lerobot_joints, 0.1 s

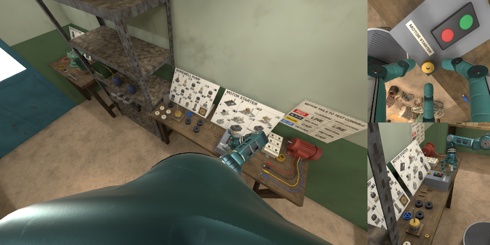R joints 44 31 55 28 -111 49, 418 -267 119, 3 -5 -100, 1 -100 5, 53, tips 0 -35 152, 30 17 153, -30 17 153. Torso joints 827. Base. Camera 98 10 926, 51 9 -86, 17 -99 0
{"j1.pos": 44.4, "j2.pos": 31.0, "j3.pos": 54.9, "j4.pos": 28.1, "j5.pos": -110.7, "j6.pos": 48.5, "grip.pos": 36, "thumb_x.pos": 0.0, "thumb_y.pos": -35.0, "thumb_z.pos": 152.2, "index_x.pos": 30.0, "index_y.pos": 17.3, "index_z.pos": 152.8, "middle_x.pos": -29.9, "middle_y.pos": 17.3, "middle_z.pos": 152.7, "t1.pos": 826.9, "forward.pos": 0.0, "left.pos": 0.0, "turn_left.pos": 0.0}

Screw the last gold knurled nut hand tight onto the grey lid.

{"j1.pos": 44.8, "j2.pos": 23.8, "j3.pos": 72.9, "j4.pos": 30.4, "j5.pos": -112.9, "j6.pos": 54.2, "grip.pos": 43, "thumb_x.pos": 0.0, "thumb_y.pos": -39.9, "thumb_z.pos": 151.7, "index_x.pos": 34.6, "index_y.pos": 20.0, "index_z.pos": 152.2, "middle_x.pos": -34.4, "middle_y.pos": 20.3, "middle_z.pos": 152.1, "t1.pos": 826.9, "forward.pos": 0.2, "left.pos": 0.0, "turn_left.pos": 0.0}
